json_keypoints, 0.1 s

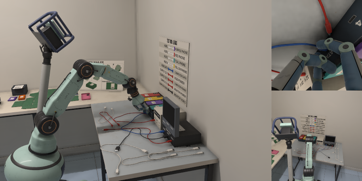R 611 174 29, 42 0 -91, 91 1 42, 27, tips 0 28 102, 11 2 140, -20 14 145. Base. Camera 171 -1407 710, 22 93 -30, 97 -24 -2
{"arm": {"points": [561.3, 173.6, 138.3, 590.2, 173.3, 19.5, 632.6, 173.8, 38.9], "thumb": [0.0, 28.3, 102.2], "index": [11.1, 1.7, 140.4], "middle": [-19.8, 14.2, 145.4]}, "base": [0.0, 0.0, 0.000]}

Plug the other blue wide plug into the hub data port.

{"arm": {"points": [564.2, 174.4, 137.9, 588.0, 174.2, 16.6, 641.4, 174.7, 41.4], "thumb": [0.0, 28.3, 100.6], "index": [21.1, 23.7, 147.4], "middle": [-19.8, 9.2, 146.4]}, "base": [0.2, 0.0, 0.000]}
